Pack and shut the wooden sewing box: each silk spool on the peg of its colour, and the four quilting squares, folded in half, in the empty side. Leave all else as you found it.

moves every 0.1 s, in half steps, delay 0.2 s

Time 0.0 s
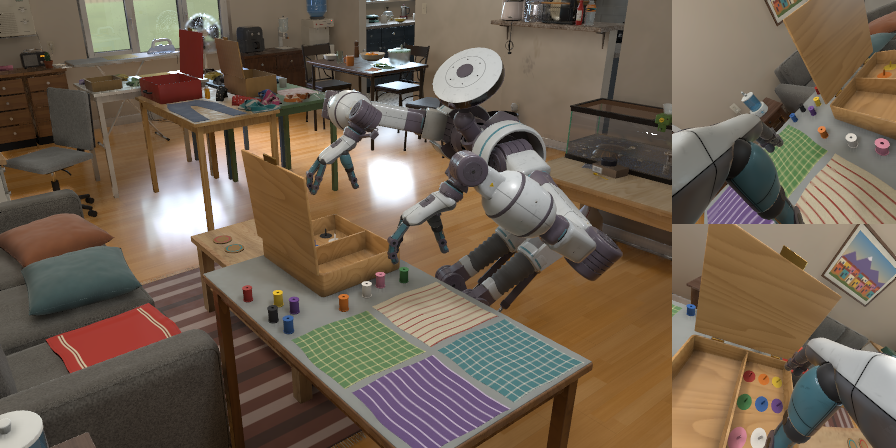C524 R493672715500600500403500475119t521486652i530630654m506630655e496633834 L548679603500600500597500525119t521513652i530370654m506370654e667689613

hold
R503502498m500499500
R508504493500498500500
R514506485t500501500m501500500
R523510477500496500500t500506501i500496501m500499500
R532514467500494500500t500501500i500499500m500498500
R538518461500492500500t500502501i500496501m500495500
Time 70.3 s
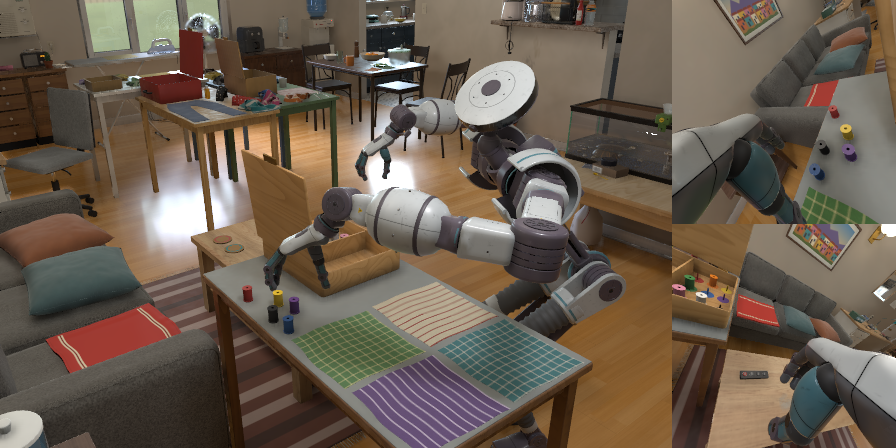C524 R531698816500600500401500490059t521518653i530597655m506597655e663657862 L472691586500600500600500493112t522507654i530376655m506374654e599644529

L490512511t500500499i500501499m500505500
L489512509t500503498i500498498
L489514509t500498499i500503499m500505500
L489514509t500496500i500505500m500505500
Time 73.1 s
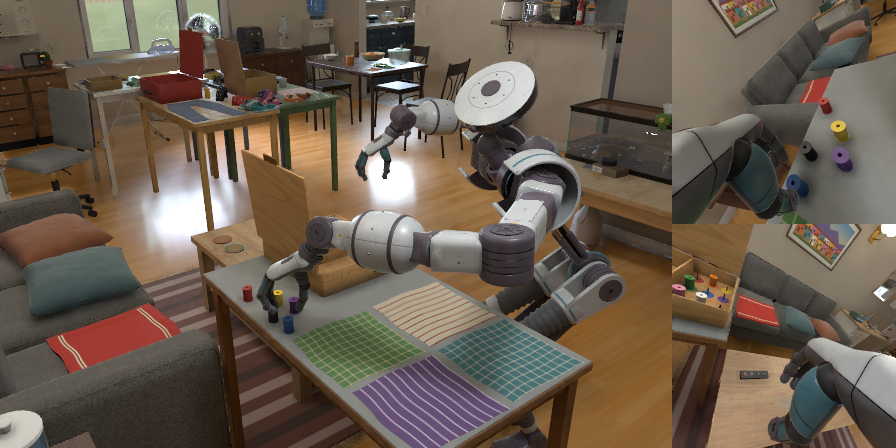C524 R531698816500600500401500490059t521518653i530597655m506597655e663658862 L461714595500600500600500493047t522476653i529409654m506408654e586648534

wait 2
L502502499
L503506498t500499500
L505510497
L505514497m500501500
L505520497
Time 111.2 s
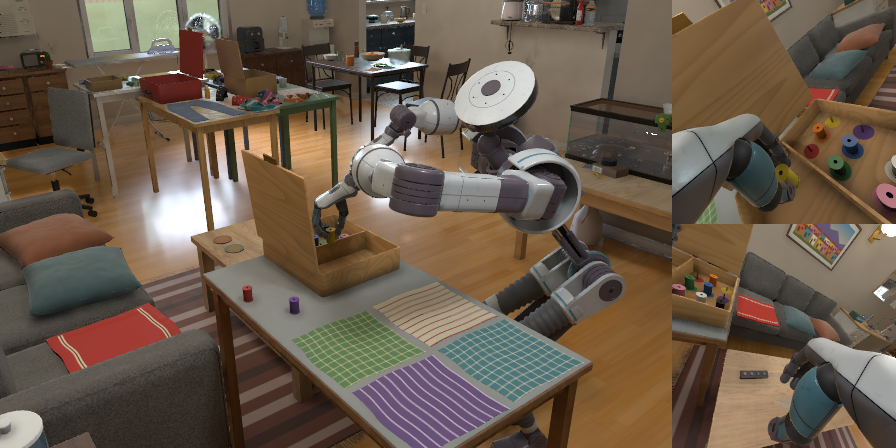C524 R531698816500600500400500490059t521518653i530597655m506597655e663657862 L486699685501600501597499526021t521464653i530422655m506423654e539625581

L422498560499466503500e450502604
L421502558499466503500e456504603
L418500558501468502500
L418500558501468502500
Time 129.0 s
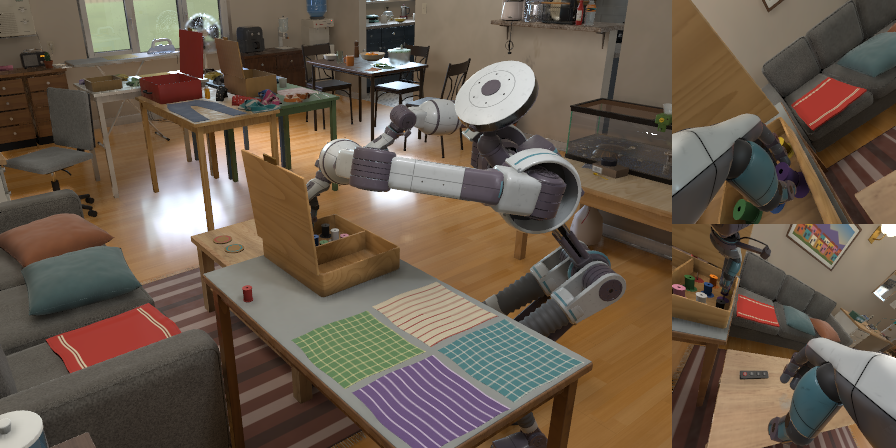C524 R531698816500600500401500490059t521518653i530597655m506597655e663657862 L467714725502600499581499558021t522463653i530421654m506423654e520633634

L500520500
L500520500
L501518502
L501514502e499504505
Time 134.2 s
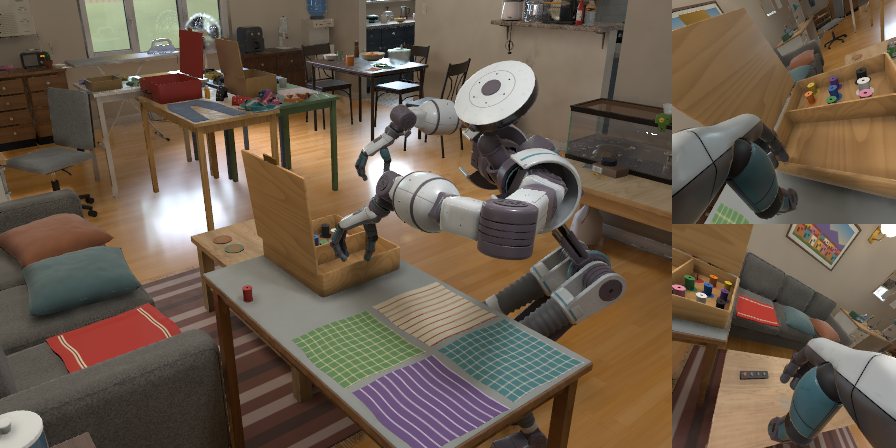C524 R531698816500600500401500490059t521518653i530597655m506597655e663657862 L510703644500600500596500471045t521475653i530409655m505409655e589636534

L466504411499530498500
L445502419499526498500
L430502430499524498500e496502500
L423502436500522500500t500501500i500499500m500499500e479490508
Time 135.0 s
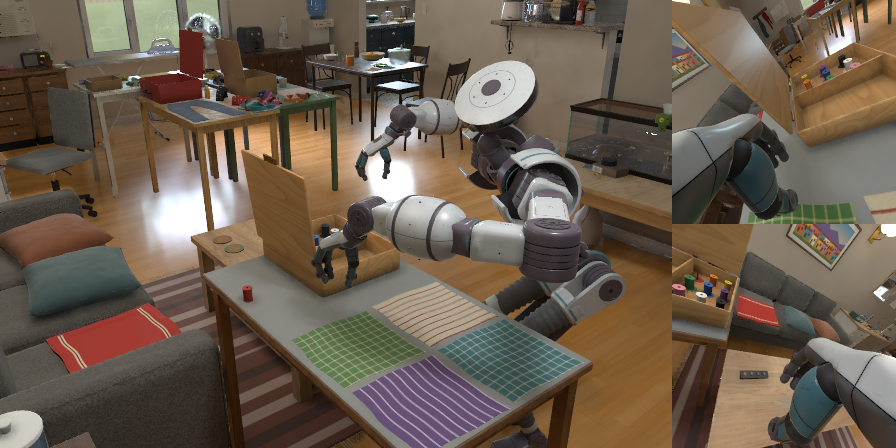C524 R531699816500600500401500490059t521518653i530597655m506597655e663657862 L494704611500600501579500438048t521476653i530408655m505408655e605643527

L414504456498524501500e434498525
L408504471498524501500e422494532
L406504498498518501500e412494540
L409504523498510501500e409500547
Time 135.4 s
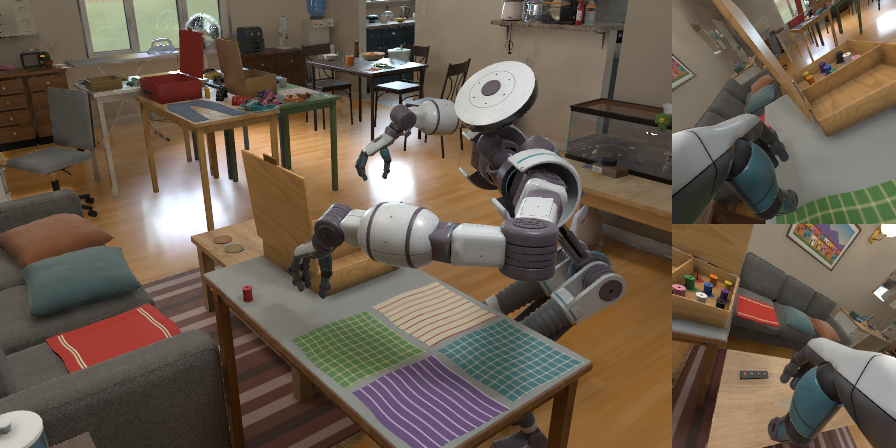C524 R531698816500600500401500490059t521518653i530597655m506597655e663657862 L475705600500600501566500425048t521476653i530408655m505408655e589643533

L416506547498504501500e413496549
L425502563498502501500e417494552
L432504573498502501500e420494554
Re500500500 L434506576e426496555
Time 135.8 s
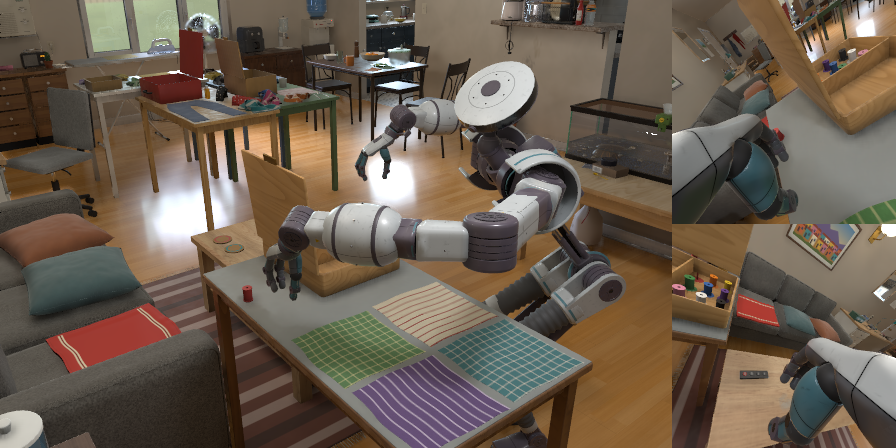C524 R531698816500600500400500490059t521518653i530597655m506597655e663657862 L457705605500600500561500420048t521476653i530408655m505408655e571642543

L434504576e431494557
L434502576501502502500e430496562
L437508574
L435506575
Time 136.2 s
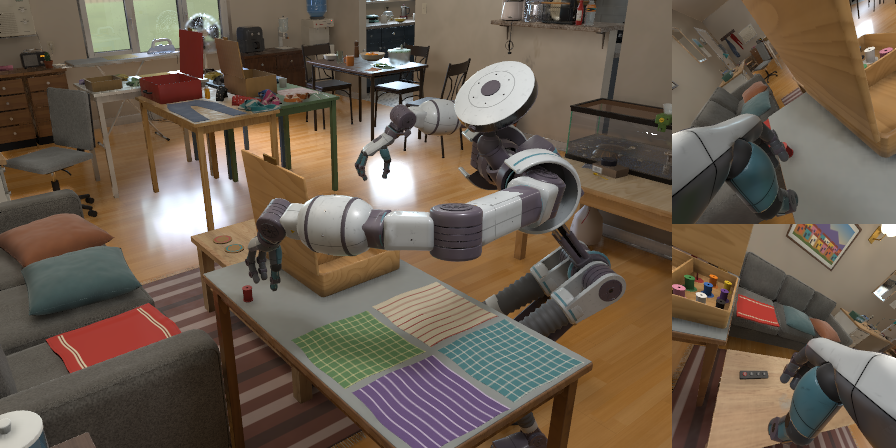C524 R531698816500600500400500490059t521518653i530597655m506597655e663657862 L443706620500600500560500420048t521476653i530408655m505408655e556642555

L442516567
L452530556499502503500e451516555
L471546533e471518533
L489558513i500501500m501501499e487526513
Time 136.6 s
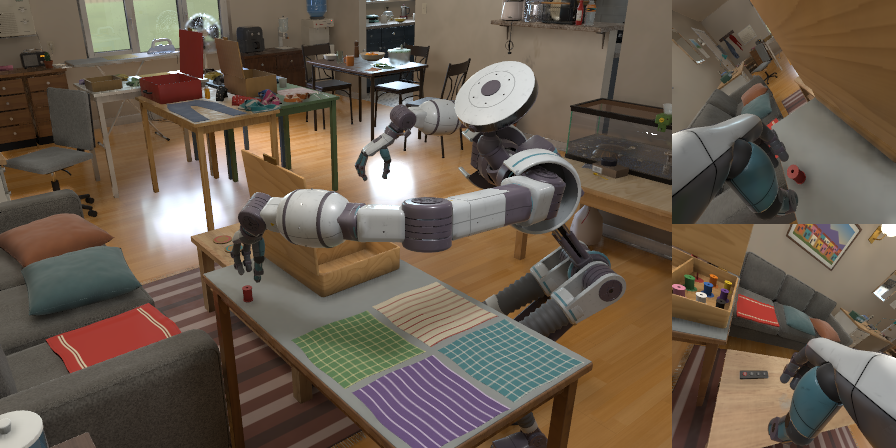C524 R531698816500600500400500490059t521518653i530597655m506597655e663658862 L432708633501600500559500419048t521476653i530408655m505408655e546643565

L499556498t500499500e497526499
L501546497i500502500m500501500
L500534500t500497500i500502500m500501500
L501528502500500500500t500499500i500501500
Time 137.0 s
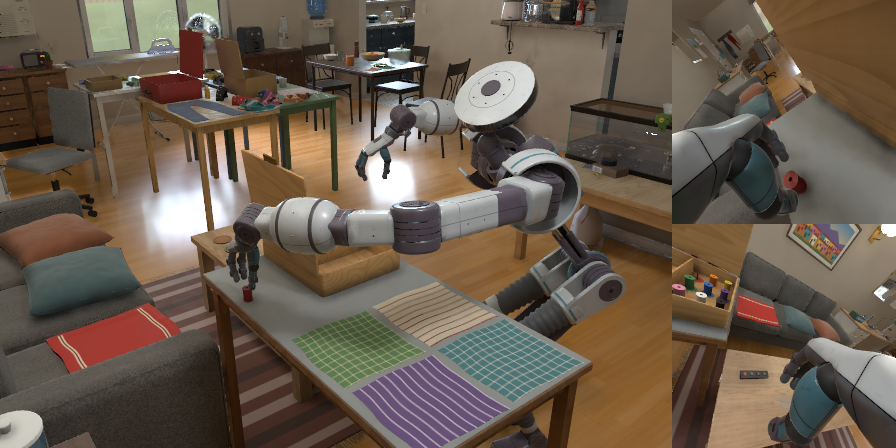C524 R531698816500600500401500490059t521518653i530597655m506597655e663658862 L428718637500600500558500419047t521476653i530408655m506409654e542648570

L500520500
L500512500
L500506500
hold
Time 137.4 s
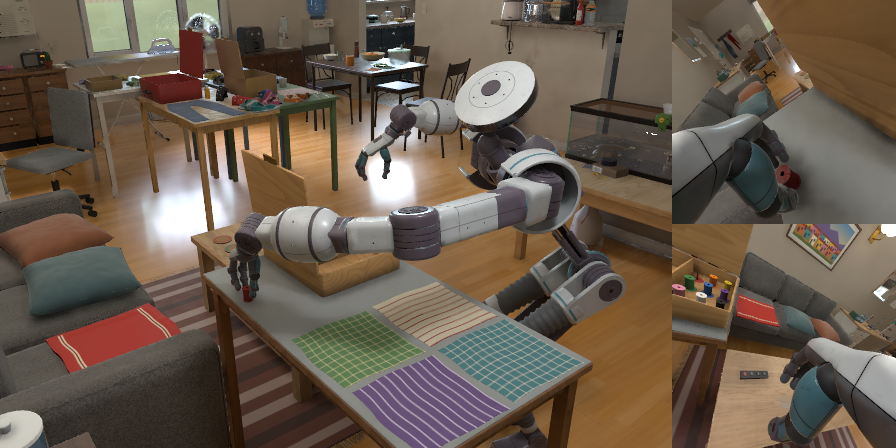C524 R531698816500600500400500490059t521518653i530597655m506597655e663658862 L428724637500600500559500419044t521474653i530410655m506409654e541652570

hold
hold
Lt500497500i500504500m500503500
Lt500494500i500507500m500507500
Lt500491500i500510500m500509500
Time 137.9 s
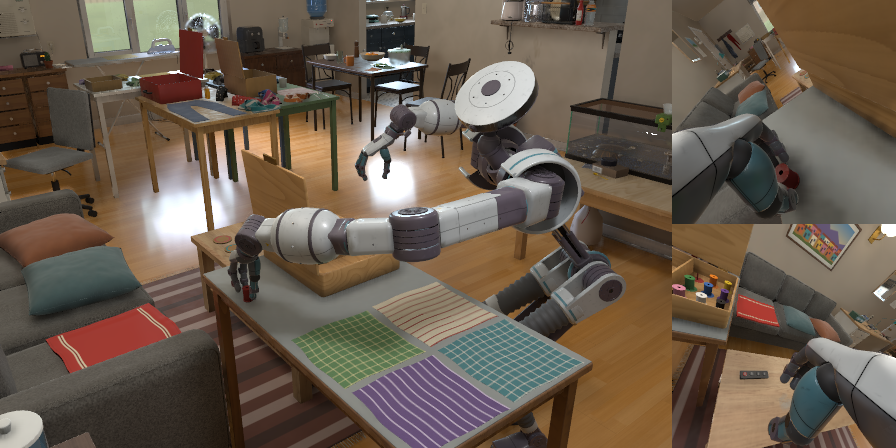C524 R531698816500600500401500490059t521518653i530597655m506597655e663658862 L428725637500600500559500419044t521474653i530411655m506410654e541652570

Lt500490500i500506500m500506500
Lt500497500i500505500m500505500
Lt500497500i500503500m500504500
Lt500501500i500502500m499500500
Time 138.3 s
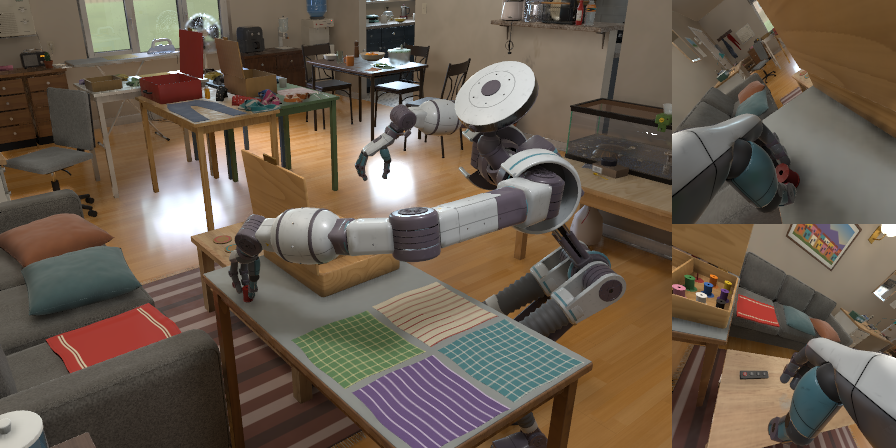C524 R531698816500600500401500490059t521518653i530597655m506597655e663658862 L428725637500600500559500419026t521465653i530419655m506418654e541652570

Lt500497499i500503499m500500499
Lm500499500
Li500503499m500501500
hold
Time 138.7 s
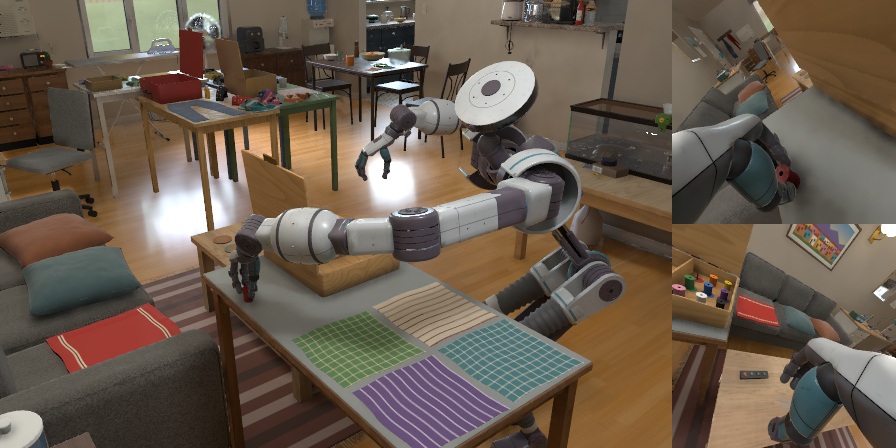C524 R531698816500600500401500490059t521518653i530597655m506597655e663658862 L428725637500600500559500419023t521464653i530422655m506420654e541652570

hold
L500492500
L500484500
L500468500
L502456499e503476498
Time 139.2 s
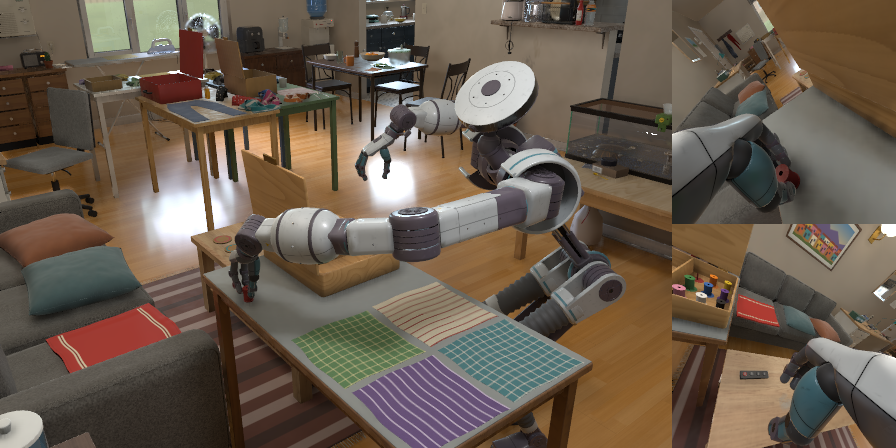C524 R531698816500600500401500490059t521518653i530597655m506597655e663658862 L428725637500600500559500419023t521464653i530422654m506421654e542652570

L504442495e509464495
L508436490
L525442471500498500500
L544458448
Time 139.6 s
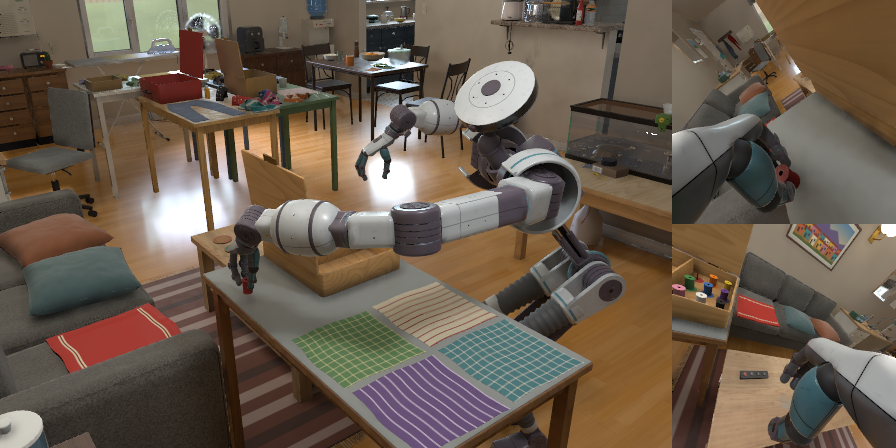C524 R531698816500600500401500490059t521518653i530597655m506597655e663657862 L428715636500600500558500419023t521464653i530422654m506421654e543645568

L558474429500496500500e561482434
L562482424502496499500e567488433
L565486425e571490435
L565488425501498497500
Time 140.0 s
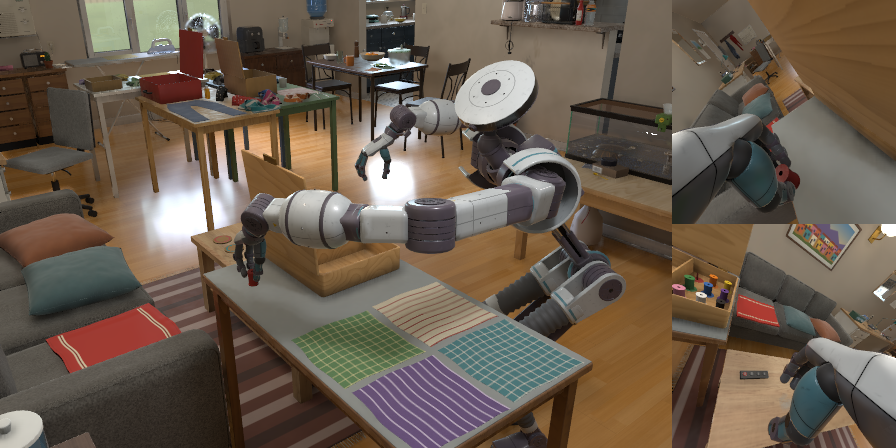C524 R531698816500600500401500490059t521518653i530597655m506597655e663657862 L436707628499600499560500420023t521464653i530422654m506421654e551642560

L563488426499496498500
L565492425
L566488426500496500500e577498445
L571486432502496499500e580498450
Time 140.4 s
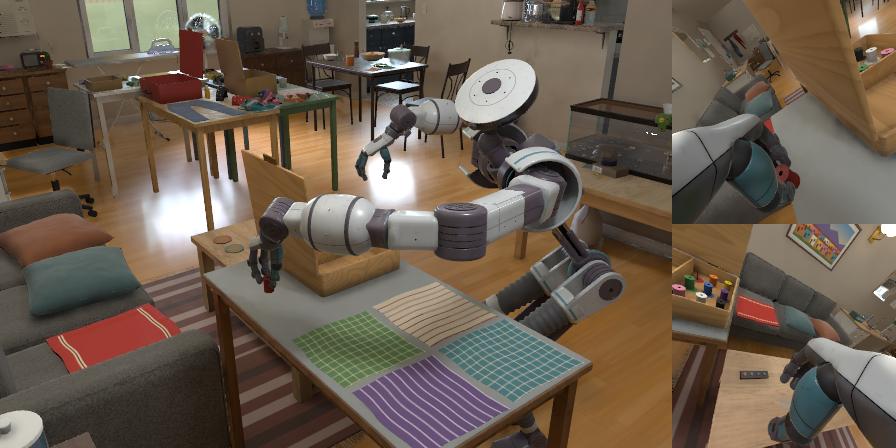C524 R531698816500600500400500490059t521518653i530597655m506597655e663657862 L450704611500600500562500422023t521464653i530422654m506421654e569642544

L582488449501494497500e584500453
L587486470499490498500e587500455
L591492500499482498500e588498460
L590494523500476500500e578498468
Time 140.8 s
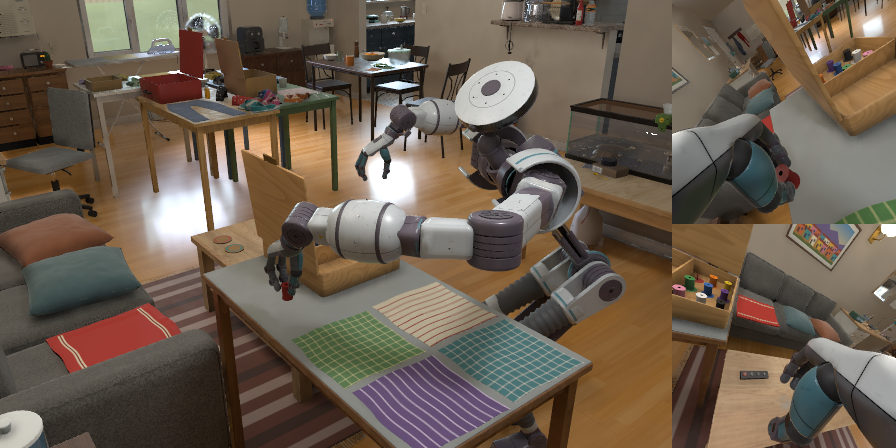C524 R531698816500600500401500490059t521518653i530597655m506597655e663658862 L463702600500600500564500423023t521464653i530422654m506421654e582642537

L586496544502476499500e565500476
L583496553502476499500e558500480
L580498557499476498500e545500485
L581496559500478500500e541506487
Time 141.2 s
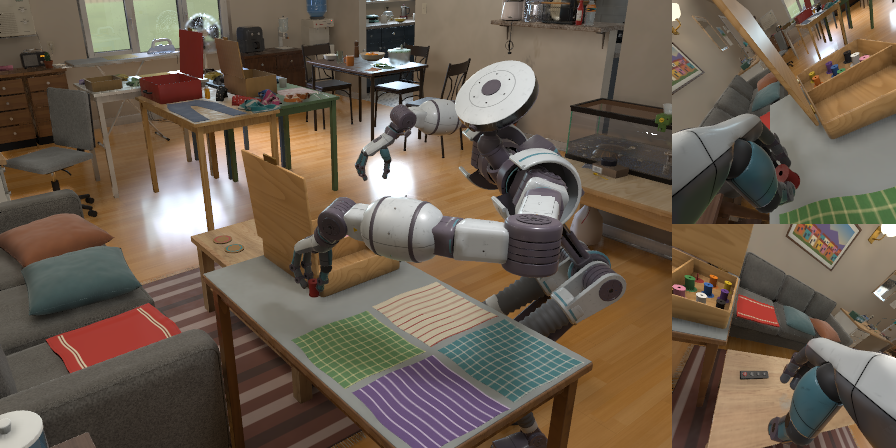C524 R531698816500600500401500490059t521518653i530597655m506597655e663657862 L482700603499600500575500434023t521464653i530422654m506421654e598641530

L580496560502478499500t501497500e532518488
L580500560502476499500e525514492
L569496566502474499500
L559498577500474500500
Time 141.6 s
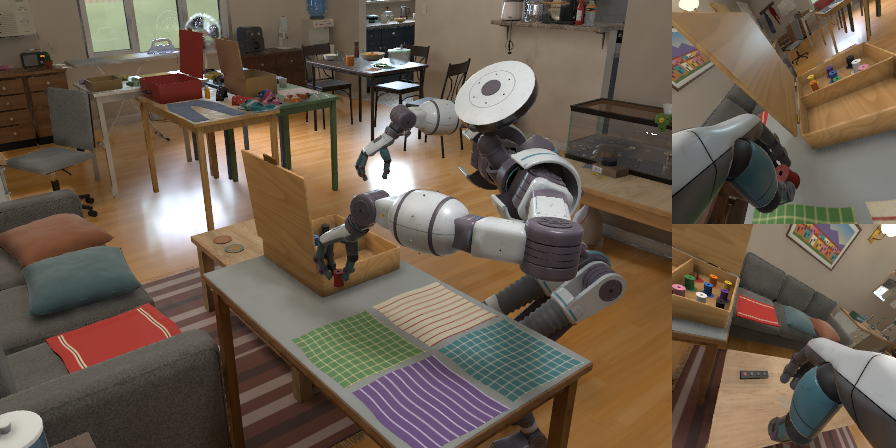C524 R531698816500600500401500490059t521518653i530597655m506597655e663657862 L498700615500600500584500447022t521464653i530422654m506421654e607643527

L536496585500472500500
L516498590502470499500e421464531
L492498593502470499500
L474500594500470500500
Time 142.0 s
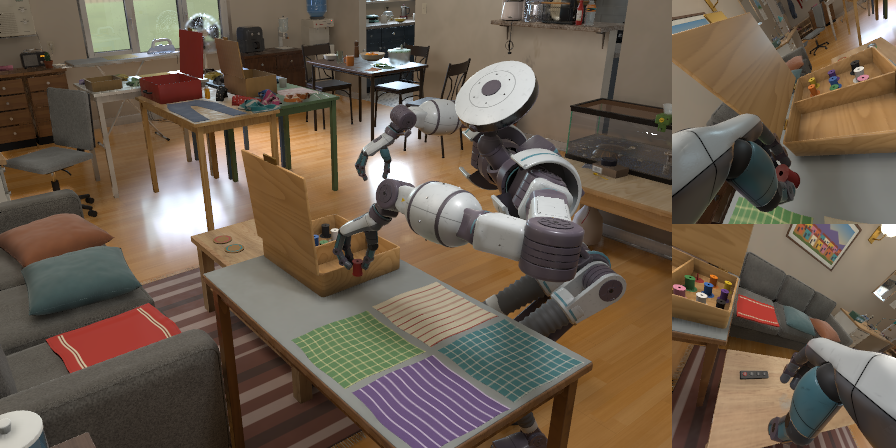C524 R531698816500600500401500490059t521518653i530597655m506597655e663657862 L510699629499600500593500463022t521464653i530422654m506421654e604642528

L463500594500470500500e371456572
L457500593500470500500e373460580
L455498589501470502500e381462589
L452500589501470502500e387470592
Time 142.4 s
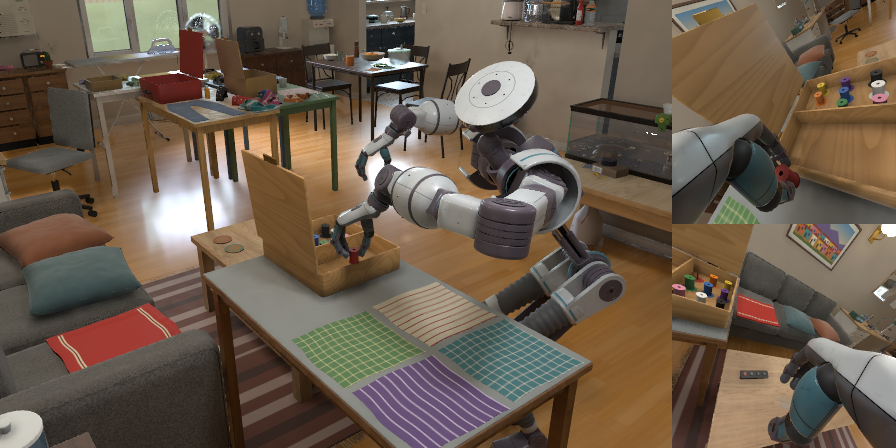C524 R531698816500600500400500490059t521518653i530597655m506597655e663658862 L506699650500600500599500487022t521464653i530422654m506421654e575631543

L449500583501470502500e396474599
L445500576500470500500e407480594
L444500563500470500500e421486591
L445498553500468500500e433488584
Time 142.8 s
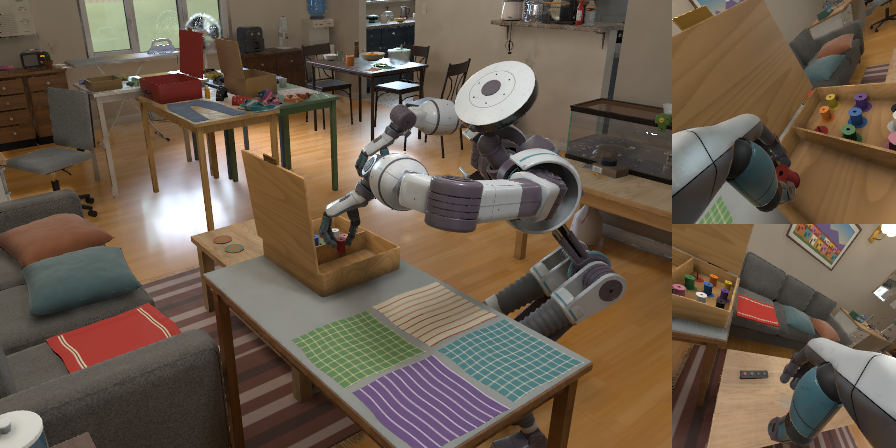C524 R531698816500600500400500490059t521518653i530597655m506597655e663658862 L497699666500600500600500505022t521464653i530422654m506421654e558627557

L444498547501468502500e443488580
L442498544499468503500
L440500540499468503500
L437500539498468501500
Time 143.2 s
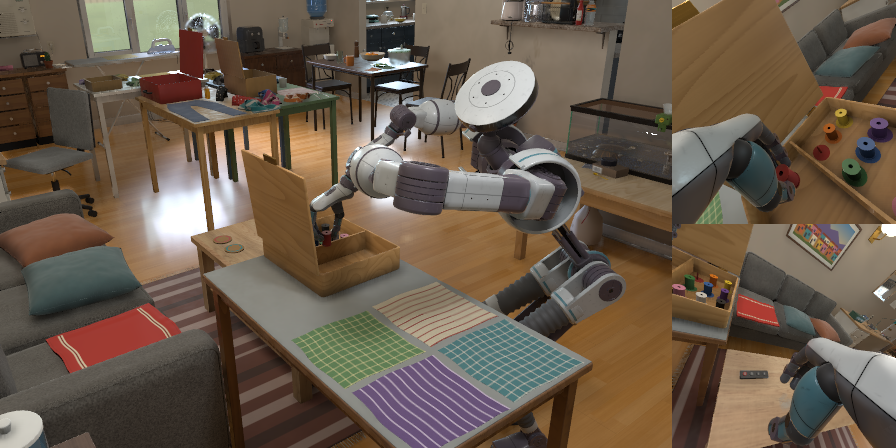C524 R531698816500600500400500490059t521518653i530597655m506597655e663657862 L485699677501600500596499527022t521464653i530422654m506421654e543624575

L439504538500468500500e457500581
L442508536501470502500
L456522528499476503500
L471538517498486501500
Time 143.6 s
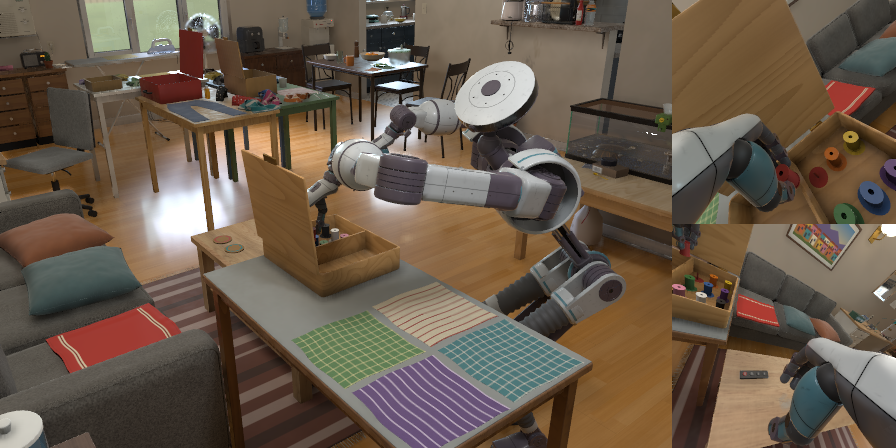C524 R531698816500600500400500490059t521518653i530597655m506597655e663658862 L473699685501600500587499548022t521464653i530422654m506421654e534624591

L485546506
L496542500501498502500e492518510
L502532499501500502500
L500518500
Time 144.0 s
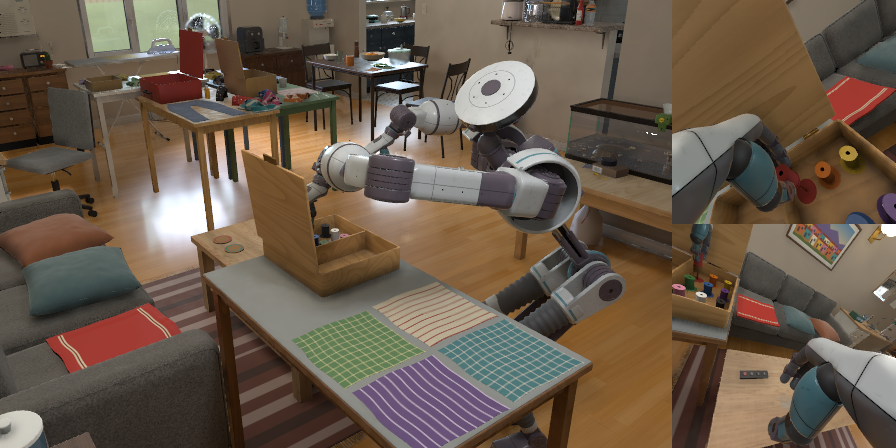C524 R531698816500600500400500490059t521518653i530597655m506597655e663657862 L466706689501600500581499558022t521464653i530422654m506421654e528628600

L500508500
hold
hold
L500500500
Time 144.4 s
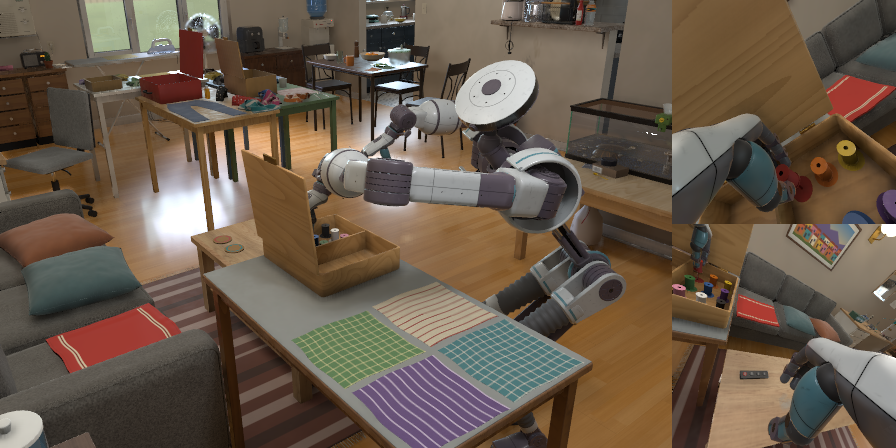C524 R531698816500600500400500490059t521518653i530597655m506597655e663657862 L466710689500600500581500559022t521464653i530422654m506421654e528630601

L501502502
L501506502499500498500
L501508502498500497500
L500510500
L500512500
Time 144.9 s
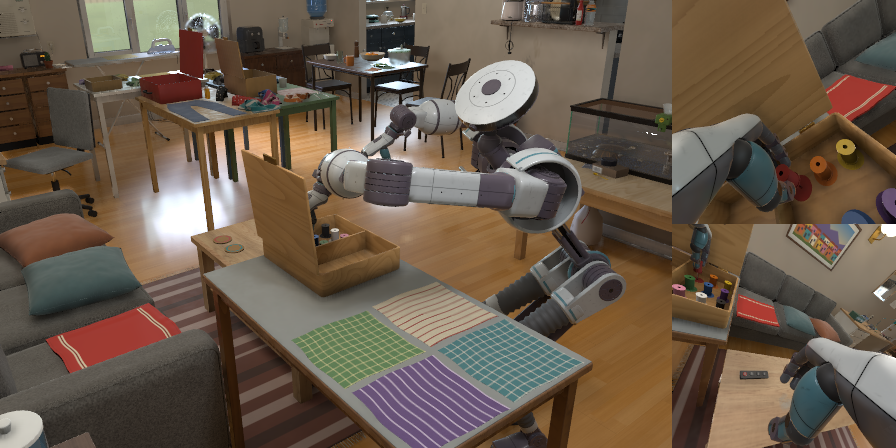C524 R531698816500600500400500490059t521518653i530597655m506597655e663657862 L466711689501600500581500558022t521464653i530422654m506421654e528630601

L500512500
L500512500
L500514500
L500518500
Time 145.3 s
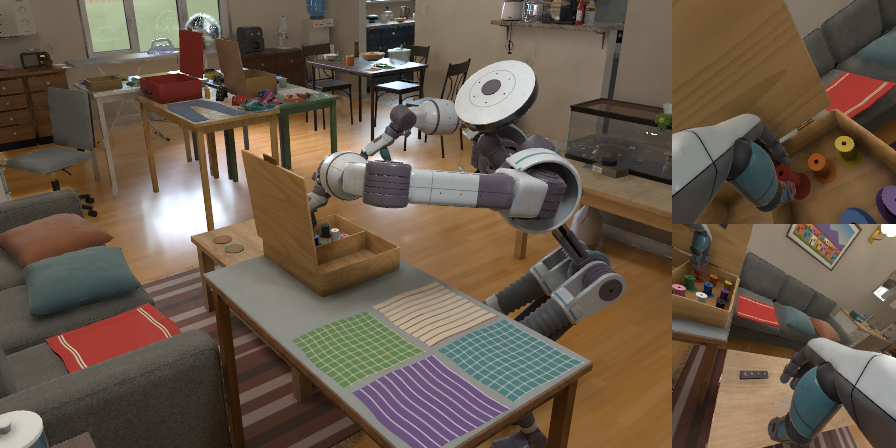C524 R531698816500600500401500490059t521518653i530597655m506597655e663657862 L466713689502600499581499558022t521464653i530422654m506421654e527631601

L500518500
L500516500
L500512500
hold
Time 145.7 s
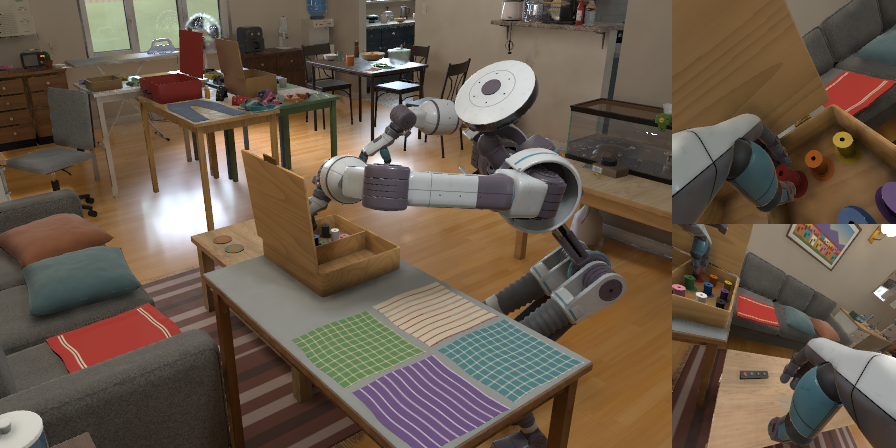C524 R531698816500600500401500490059t521518653i530597655m506597655e663657862 L466717689502600499581499558022t521464653i530422654m506421654e527633601

L500502500
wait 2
Lt501499500i500501500
Lt500501500i500501500
Li500499500m500499500
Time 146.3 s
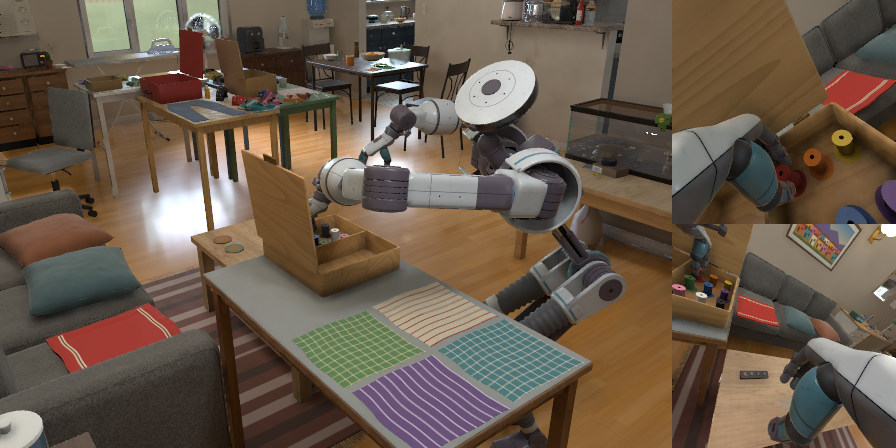C524 R531698816500600500401500490059t521518653i530597655m506597655e663657862 L466718689502600499581499558022t521464653i530422655m506421654e526634601

Lt500501500
Lt500501500i500498500m500498500
Lm500498500
Lt500504500i500495500m500496500
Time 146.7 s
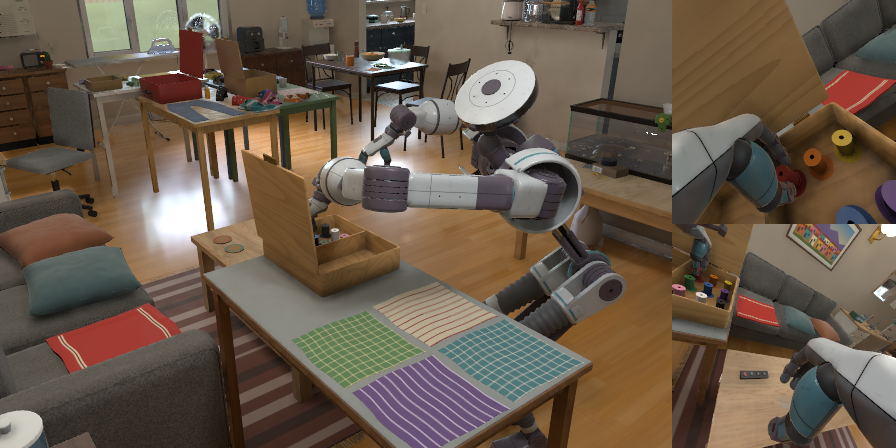C524 R531698816500600500401500490059t521518653i530597655m506597655e663657862 L466718689502600499581499558025t521465653i530421655m506420654e526635601

Lt500503500
Lm500497500
Lt500501500
hold
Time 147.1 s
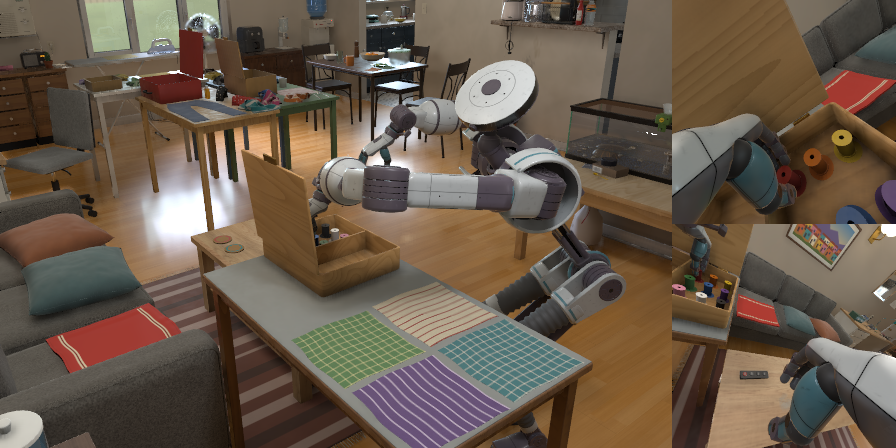C524 R531698816500600500401500490059t521518653i530597655m506597655e663657862 L466718689502600499581499558032t521468653i530416655m505416654e526634601

hold
L500496500
L500488500e501490502
L500476500e504480502
L501464502
L500448500
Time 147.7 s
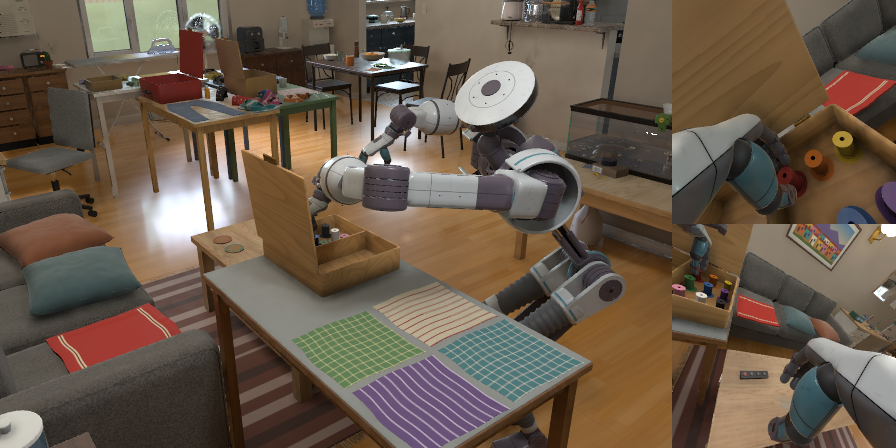C524 R531699816500600500401500490059t521518653i530597655m506597655e663658862 L466716689502600499581499559033t521469653i530415655m505415654e527633601

L503450498t500501500i499499500
L507450496501504497500
L513456495499510498500t500502500i500498500m500498500e516472479
L521470488500518500500i500499500e520476467
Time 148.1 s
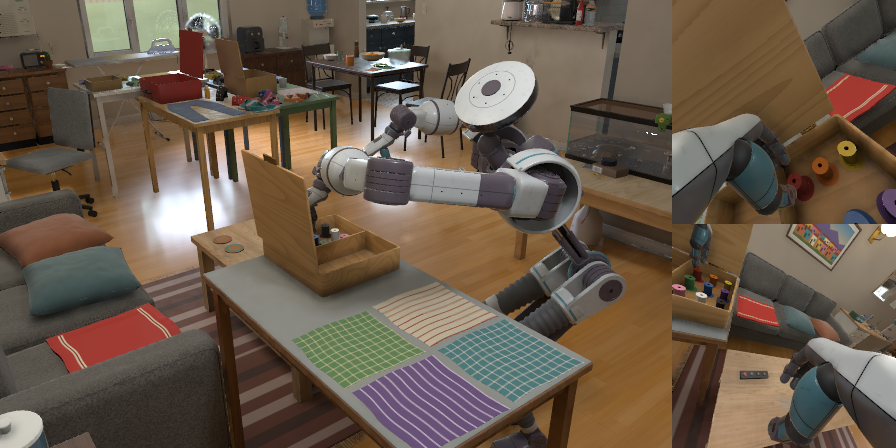C524 R531698816500600500401500490059t521518653i530597655m506597655e663658862 L466707689502600499581499558034t521469653i530415655m505415654e528629601

L527482486500526500500i500499500e522484459
L530490484500532500500t500502500i500499500m500499500e525494448
L534496482500532500500i500498500m500499500e528498442
L534498482502532499500t500502500i500498500m500498500e529500443
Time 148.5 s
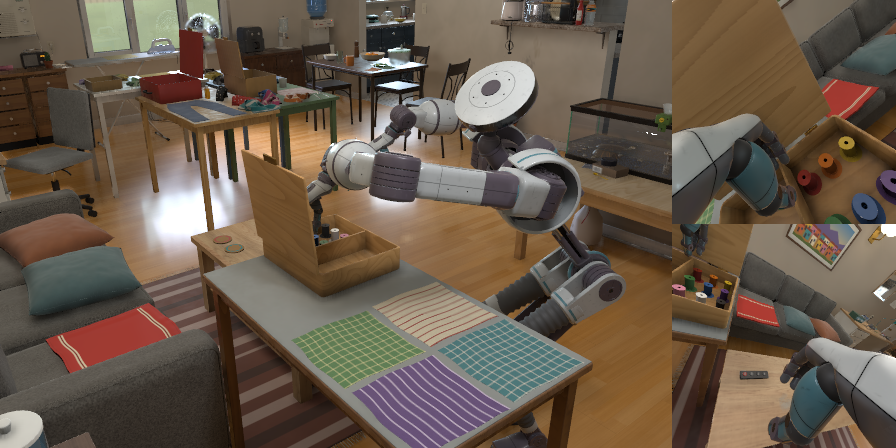C524 R531698816500600500401500490059t521518653i530597655m506597655e663658862 L471701687502600499589499546037t521470653i530414655m505413654e532625595

L534496482502532499500
L534492482500532500500t501502500i500498500m500498500
L535494481500532500500
L534494482502532499500t500503500i500498500m500498500
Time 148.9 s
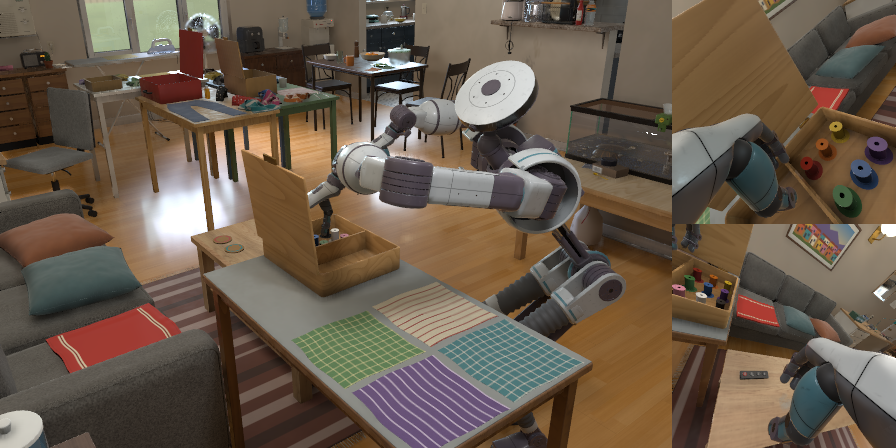C524 R531698816500600500401500490059t521518653i530597655m506597655e663657862 L479700683501600499598499522041t521473653i530411655m505411654e539625581

L534496482502532499500t500502500
L534496482502530499500t500502500i500498500m500498500e536504451
L534496482500530500500e537500453
L534494482500532500500t500502500i500498500m500497500e539504452
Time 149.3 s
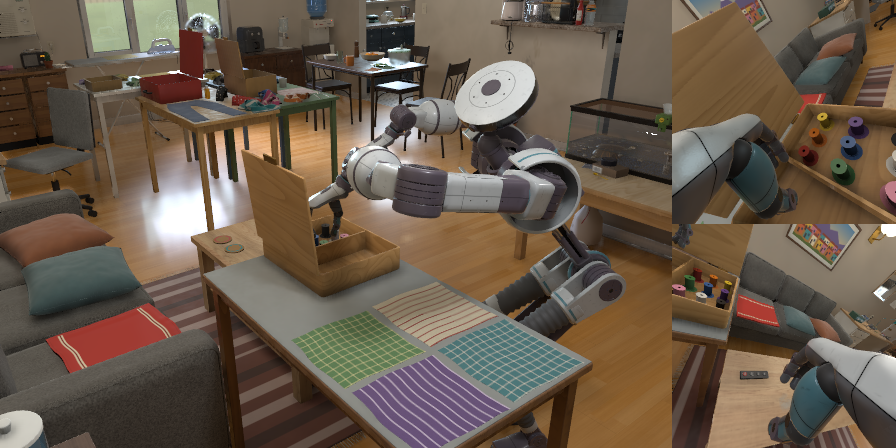C524 R531698816500600500401500490059t521518653i530597655m506597655e663657862 L485699680501600499600499502045t521475653i530409655m505409654e544626573

L534494482502532499500m500499500e540508451
L534496482502532499500t500503500i500498500m500498500
L532496483502530499500t500502500
L529496485502528499500t500503500i500498500m500498500
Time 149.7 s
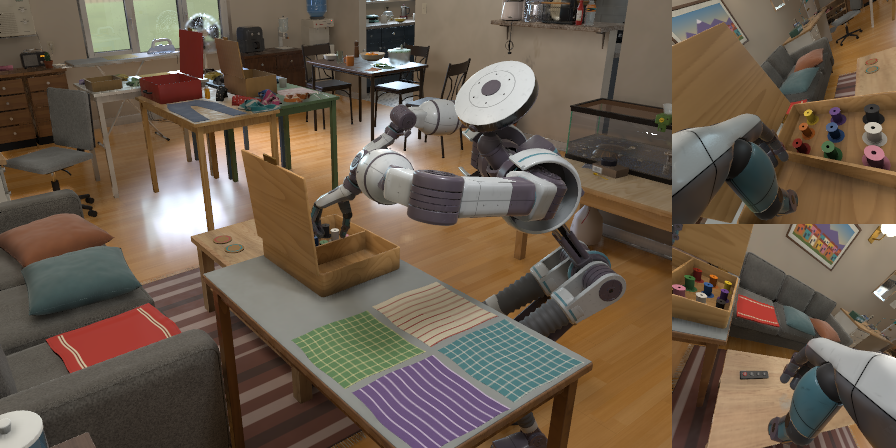C524 R531698816500600500401500490059t521518653i530597655m506597655e663658862 L493698676500600499597500477049t521477653i530407655m505407654e554627561

L525498487502524499500
L517498490500516500500t500501500
L512498493500510500500
hold
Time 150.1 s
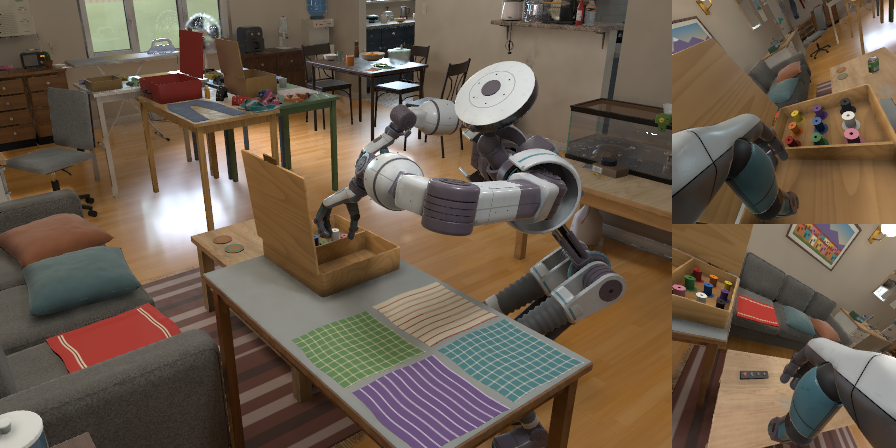C524 R531698816500600500401500490059t521518653i530597655m506597655e663658862 L498697674500600500592500461054t521479653i530405655m505405654e560629555

hold
hold
B497501504
B487506517
B473512535
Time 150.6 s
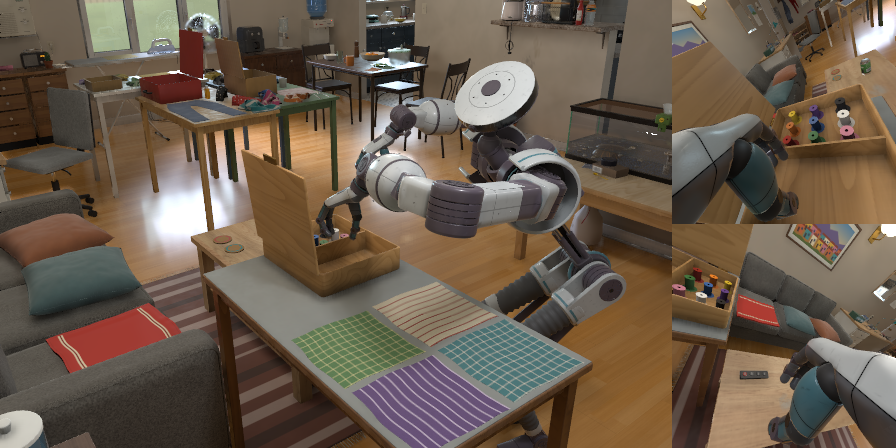C524 R531698816500600500400500490059t521518653i530597655m506597655e663658862 L499697674500600500591500459054t521479653i530405655m505405654e561630554

B459517552
B449520563
B445522568
B446521567
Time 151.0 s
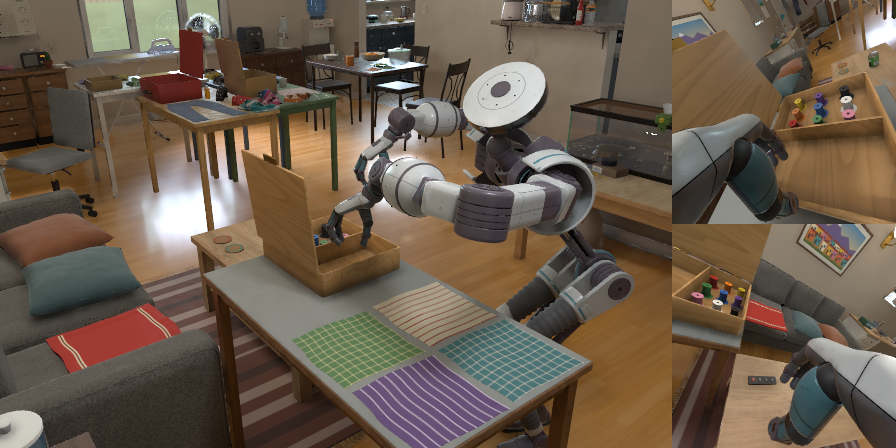C524 R530699803500600499402500482059t521518653i530597655m506597655e658658859 L510698658500600500594500467054t521479653i530405655m505405654e582630544

B453519560
L497502502 B463515548
B477510530
hold
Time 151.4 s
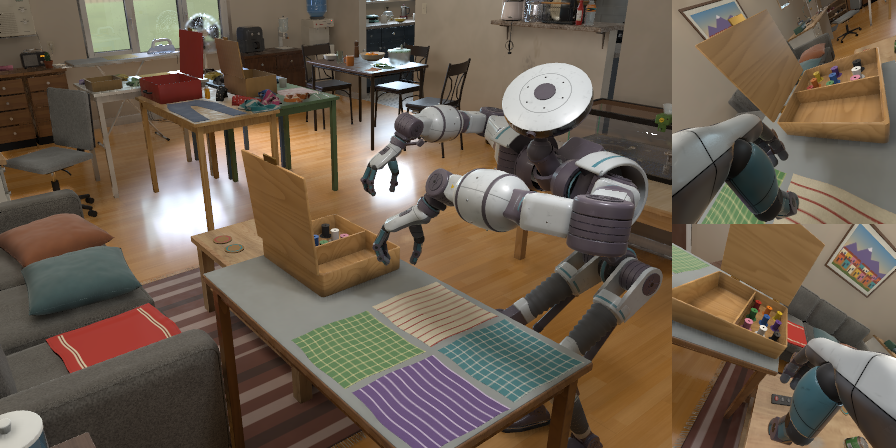C524 R538698769500600500407500462059t521518653i530597655m506597655e650658849 L547697623499600500599501487054t521479653i530405655m505405654e644630525

hold
hold
hold
hold
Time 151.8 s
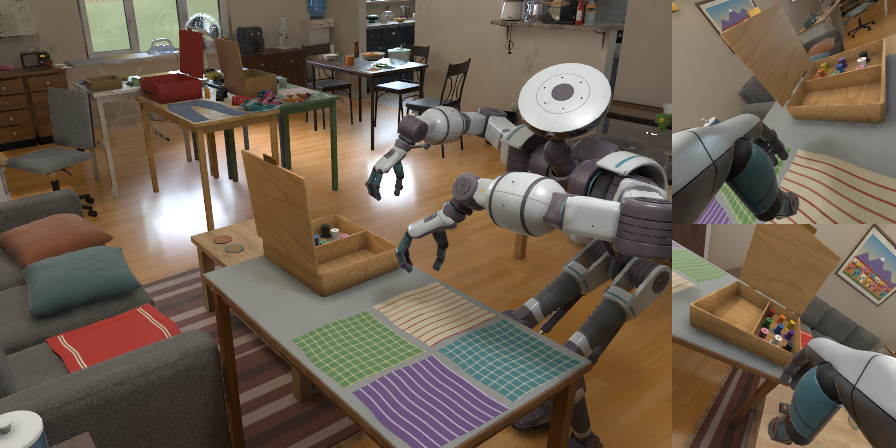C524 R539698763500600500409500459059t521518653i530597655m506597655e649658848 L553697618500600500600500490054t521479653i530405655m505405654e650630524

hold
hold
hold
hold
